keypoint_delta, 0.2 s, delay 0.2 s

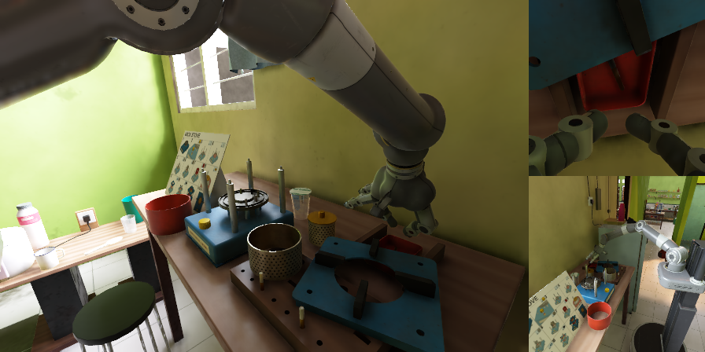R 305 293 509, 25 89 38, -55 -19 81, 15, tips 0 -21 176, 30 125 157, 0 18 178, -30 124 157. Base. Camera 400, -2 28 96, 100 7 0

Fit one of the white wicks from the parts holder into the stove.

R472446459494505491485505496t500500500i500500501m500501500r500500500 B500500500
